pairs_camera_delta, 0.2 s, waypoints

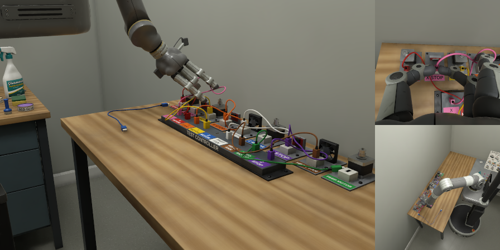R 23 -132 1294, 62 61 49, 47 21 -86, 4, tips 0 -16 159, 30 100 175, 0 11 161, -30 95 176. Base. Camera 378, -1 -95 -31

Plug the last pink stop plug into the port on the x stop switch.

position x=+8 y=+13 z=+11 rotation rx=+0.0 ry=+0.3 rz=-4.1 grip=-4 thumb thumb_x=+0 thumb_y=+13 thumb_z=-8 index index_x=+0 index_y=+0 index_z=+0 middle middle_x=+0 middle_y=-20 middle_z=-12 ring ring_x=+0 ring_y=+0 ring_z=+0 | base forward=+0 left=+0 turn_left=+0.0
